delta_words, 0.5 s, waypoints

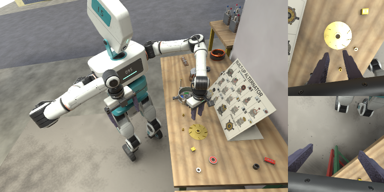R -196 633 487, 0 100 0, 79 0 62, 128. L 185 771 549, 0 100 1, -87 0 -50, 38. Base. Camera 887, -12 71 70, 99 16 0

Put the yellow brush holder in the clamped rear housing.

R right 0 tipaway 0 L left 41 down 50 near 145 tipnear 1 cw 4 B500500500
